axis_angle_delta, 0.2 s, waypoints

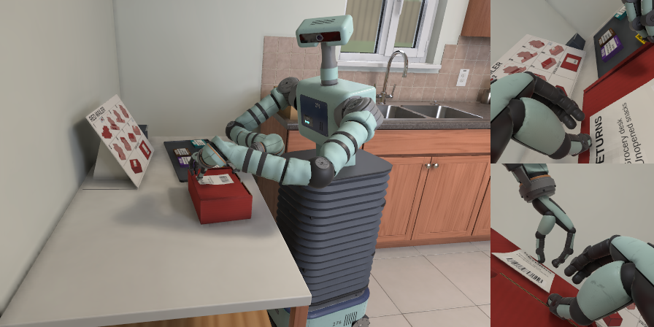R 475 51 896, 68 20 -70, 72 -6 69, 29, tips 18 24 103, 18 65 105, 4 65 105. L 604 76 898, 8 -34 -94, -21 91 -35, 14, tips 10 -25 104, 17 -52 106, 4 -52 105. Base. Camera 891 1115 1359, -38 -85 -36, -92 39 5

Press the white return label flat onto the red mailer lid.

right position: 0.7 -2.0 -1.5; rotation: 0.38 0.73 0.57 7.9; gripper: 3.4; thumb: -0.5 -0.6 0.1; index: 0.0 -0.3 0.0; middle: 0.0 -0.3 0.0
left position: 0.1 0.2 -0.7; rotation: 0.76 0.61 -0.23 0.2; gripper: 3.3; thumb: -0.3 1.8 0.1; index: 0.0 0.0 0.0; middle: 0.0 0.0 0.0
base: 0.0 0.0 0.0
